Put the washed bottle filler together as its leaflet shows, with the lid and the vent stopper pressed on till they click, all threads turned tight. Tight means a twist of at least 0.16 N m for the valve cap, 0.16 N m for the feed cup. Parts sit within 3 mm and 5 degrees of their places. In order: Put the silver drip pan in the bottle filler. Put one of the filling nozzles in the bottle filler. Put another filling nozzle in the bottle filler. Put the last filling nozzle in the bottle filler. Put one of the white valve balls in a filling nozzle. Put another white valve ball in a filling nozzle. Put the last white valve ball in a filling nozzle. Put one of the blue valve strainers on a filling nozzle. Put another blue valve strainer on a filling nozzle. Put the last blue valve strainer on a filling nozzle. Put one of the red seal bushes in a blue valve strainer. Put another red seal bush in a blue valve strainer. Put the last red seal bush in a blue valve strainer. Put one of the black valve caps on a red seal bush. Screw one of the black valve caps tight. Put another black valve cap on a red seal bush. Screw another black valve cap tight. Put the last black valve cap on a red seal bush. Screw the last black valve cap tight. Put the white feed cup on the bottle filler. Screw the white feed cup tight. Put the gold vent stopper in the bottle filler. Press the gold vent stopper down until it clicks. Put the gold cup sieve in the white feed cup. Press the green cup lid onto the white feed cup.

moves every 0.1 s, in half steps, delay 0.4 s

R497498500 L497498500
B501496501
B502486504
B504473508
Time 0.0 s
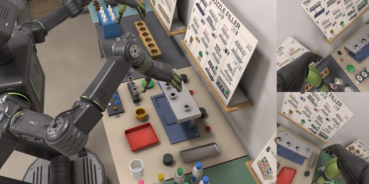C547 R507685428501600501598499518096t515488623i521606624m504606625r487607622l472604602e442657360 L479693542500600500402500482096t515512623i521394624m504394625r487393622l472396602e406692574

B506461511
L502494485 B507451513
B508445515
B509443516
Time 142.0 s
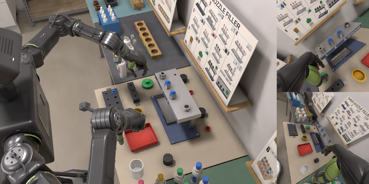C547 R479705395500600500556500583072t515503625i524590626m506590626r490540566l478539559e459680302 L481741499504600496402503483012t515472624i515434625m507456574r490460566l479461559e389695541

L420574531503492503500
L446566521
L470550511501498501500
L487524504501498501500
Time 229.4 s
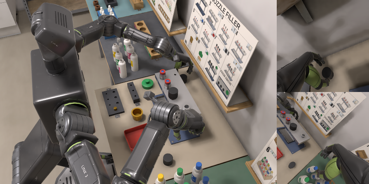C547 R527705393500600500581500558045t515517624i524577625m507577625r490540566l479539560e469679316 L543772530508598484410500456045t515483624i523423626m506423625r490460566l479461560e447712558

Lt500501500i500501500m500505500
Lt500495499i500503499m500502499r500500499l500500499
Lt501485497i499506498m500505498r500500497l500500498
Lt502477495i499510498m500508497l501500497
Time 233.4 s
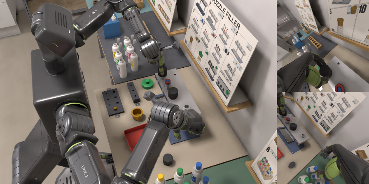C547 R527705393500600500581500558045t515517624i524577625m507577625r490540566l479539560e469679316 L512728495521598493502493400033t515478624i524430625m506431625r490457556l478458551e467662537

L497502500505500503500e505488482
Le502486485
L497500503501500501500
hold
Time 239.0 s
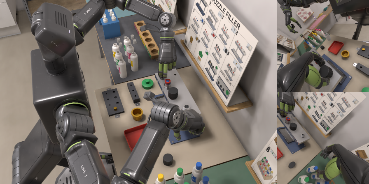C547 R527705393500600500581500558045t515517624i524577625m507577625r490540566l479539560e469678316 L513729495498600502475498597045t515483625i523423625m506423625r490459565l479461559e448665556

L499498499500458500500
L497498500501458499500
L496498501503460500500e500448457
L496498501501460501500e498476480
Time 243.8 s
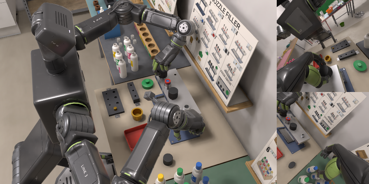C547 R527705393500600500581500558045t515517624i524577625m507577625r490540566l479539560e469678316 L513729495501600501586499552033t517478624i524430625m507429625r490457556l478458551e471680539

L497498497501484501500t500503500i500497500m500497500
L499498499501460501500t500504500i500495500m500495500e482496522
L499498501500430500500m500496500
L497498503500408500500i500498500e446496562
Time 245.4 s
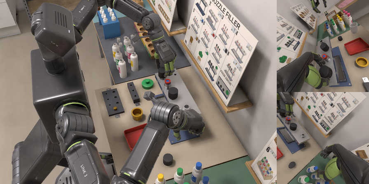C547 R527705393500600500581500558045t515517624i524577625m507577625r490540566l479539560e469678316 L513729495499600500427499568044t515483624i524424625m507424625r490460565l479461559e441664560

L499498501501424501500e533524492
L499498501500412500500
L499498501501402499500
L499498499503396500500e570470432
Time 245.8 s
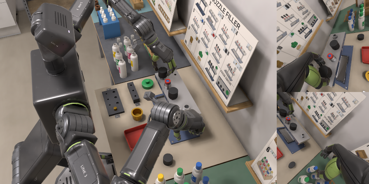C547 R527705393500600500581500558045t515517624i524577625m507577625r490540566l479539560e469678316 L513729494499600500405499531044t515483624i524424625m507424625r490460566l479461560e442661558

L500498500501394501500t500495500i500504500m500505500
L500498503501394501500e567482422
L497498505501408501500t500495500i500504500m500505500
L496498504501446501500t500496500i500504500m499500500
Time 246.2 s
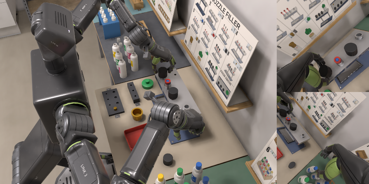C547 R527705393500600500581500558045t515517624i524577625m507577625r490540566l479539560e469678316 L513729495499600499410499457044t515483624i524424625m507424625r490460566l479461560e454659549

L496500501501480501500t500501500i500504500
Li500504501
Lt501493499i500501500m500504499r500500499
Lt501485497i499505498m500507498r500500497l500500497
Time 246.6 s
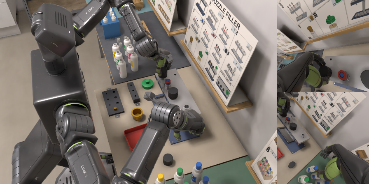C547 R527705393500600501581500558045t515517624i524577625m507577625r490540566l479539560e469678316 L514729495500600498451499413036t515479625i524428625m507427626r490460566l479461560e464657537

L497498500500514500500t501483497i499506498m500508498l501500497
L499498501500556500500t501485497i499507498r500500497
L499498501497592500500i499508499m500508498r500500497l501499498e445504565
L499498501497608500500l501500498
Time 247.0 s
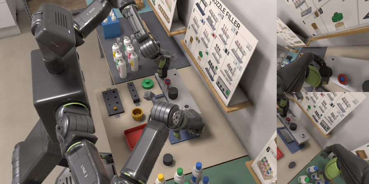C547 R527705393500600500581500558045t515517624i524577625m507577625r490540566l479539560e469678316 L514729495500600499453499412034t515478624i524429625m506428625r490460565l478461559e465657536

L499498501499610499500t501484497m500508498r500500497l500500498e429526577
L499498499499608499500t501482495i499508498m500509497r500500497l500500498
L499500499499602499500t501479494i499509497m500510497l500500498e441518548
L499498499497590497500t501478494r500499497l500499498
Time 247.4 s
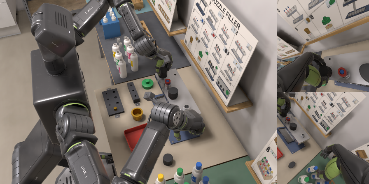C547 R527705393500600501581500558045t515517624i524577625m507577625r490540566l479539560e469678316 L514729495499600499418498443033t515477624i524430625m506428625r490460562l479460556e455659548

L499498499499580499500i499509498l500499498
L500498497499576499500
L500498497499572499500e497520508
L501498499499572499500t501477494i499508498r500499499l500499499
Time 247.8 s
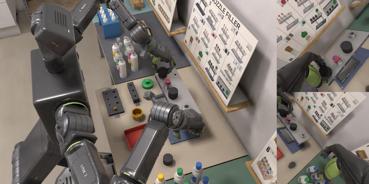C547 R527705393500600500581500558045t515517624i524577625m507577625r490540566l479539560e469678316 L513729495498600500401498516033t515478624i524431625m506429625r490460559l479460553e443663559

L500498497499572499500
L500498497499580499500
L500498497500588500500t500477494r499498499e546540483
L500498497499596501500
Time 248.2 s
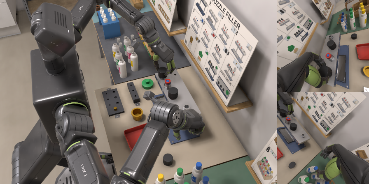C547 R527705393500600500581500558045t515517624i524577625m507577625r490540566l479539560e469678316 L513729495499600501424498566033t515478624i524431625m506430625r490459557l478459552e442669561

L499498496499604501500e570526456
L497498497499610501500
L497498497500612500500e579512432
L497498497500612500500
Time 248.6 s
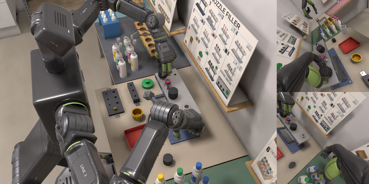C547 R527705393500600500581500558045t515517624i524577625m507577625r490540566l479539560e469678316 L513729495500600502475498597033t516478624i524431625m506430625r490457556l478458551e450678559

L497498497500612500500t498478494e570502422
L497498497500584503500
L496498496501542501500
hold
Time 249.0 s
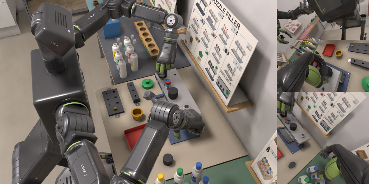C547 R527705393500600500581500558045t515517624i524577625m507577625r490540566l479539560e469678316 L513729495501600501553498585033t517478624i524430625m506430625r490457556l478458551e465681546

Lt496478494
Lt496479494
L497498497t498490498i499504499m500504499
L497498497501504501500t501500500i500499500m500499500
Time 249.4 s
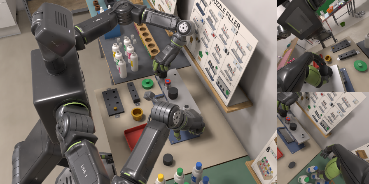C547 R527705393500600500581500558045t515517624i524577625m507577625r490540566l479539560e469678316 L513729495501600500586499551033t517477624i524430625m506429625r490457556l478458551e471681539

L497498497501492501500t501503500i500498500m500498500
L499498499501472501500t500504500i500496500m500496500
L499498501501442501500t499505500i500495500m500495500r500502502l500501502e474498534
L497498503501416501500t498504500i499496500r500501504l500501503
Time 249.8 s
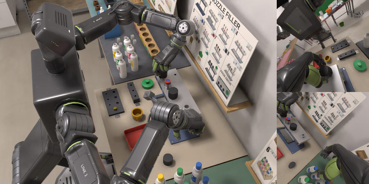C547 R527705393500600500581500558045t515517624i524577625m507577625r490540566l479539560e469678316 L513729495501600500586499551034t516478624i524429625m506429625r490457556l478458551e471681539

L496498504500400500500t498502500r500502507l501502506e437492567
L496498504500394500500t499500500l501501504
L496496501500394500500r500500504l500500503
L496498501500394500500r500500502l500500502e429478550
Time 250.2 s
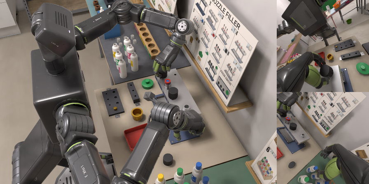C547 R527705393500600501581500558045t515517624i524577625m507577625r490540566l479539560e469678316 L514729494500600501567499574044t517483624i524424625m506424625r490458557l478459552e466681545

L497498500500398500500r500500502
L497496500500408500500r500500502e448454523
L496498498500416500500r500500502l501500501
L497498500499424499500e472444498
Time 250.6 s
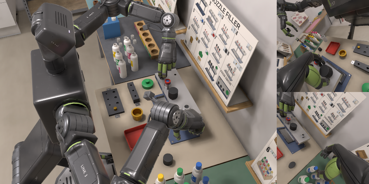C547 R527705393500600500581500558045t515517624i524577625m507577625r490540566l479539560e469678316 L514729495499600502496498600046t515484624i523423625m506423625r490459563l478460557e451678558

L497498500499430499500r500501501
L497496500500432500500l500501501
L497498500501430501500e505476488
L497498500501430501500e516510497
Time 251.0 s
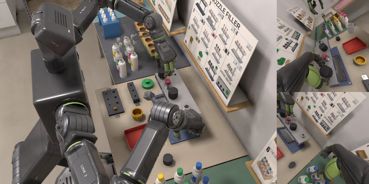C547 R527705393500600500581500558045t515517624i524577625m507577625r490540566l479539560e469678316 L514730495499600501430499571046t516484624i523423625m506423625r490459566l479460559e442667561

L499498501500426500500e527530497
L500498503500414500500e543520483
L499500501500402500500
L499498499501396499500
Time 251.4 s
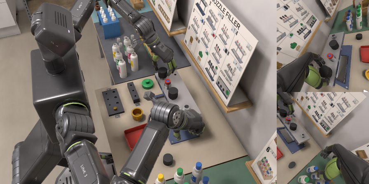C547 R527705393500600500581500558045t515517624i524577625m507577625r490540566l479539560e469678316 L513730495498600500406498534046t516484624i523423625m506423625r490460566l478461560e442662559

L499498499503396500500t499495500i500504500m501505500e574472426
L499498501501394501500
L498498504501400501500t500495500i500505500m500505500
L497498505501436501500t501500500i500504500m500505500e535492452
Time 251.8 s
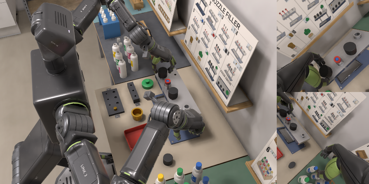C547 R527705393500600500581500558045t515517624i524577625m507577625r490540566l479539560e469678316 L513730495499600498405499470046t516484624i523423625m506423625r490460566l478461560e454663552

Lt500501500i500504500m500501500
L497498503501496501500i500504500
Li500504500
Lt501494499i500501500m500503499
